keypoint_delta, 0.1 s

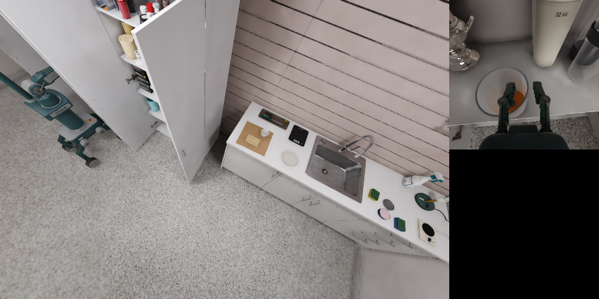R -1255 1583 1620, 48 44 76, 85 0 -53, 30. Base. Camera 1721, 10 89 44, 99 -12 0

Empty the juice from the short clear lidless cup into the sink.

R501500500 B500500500
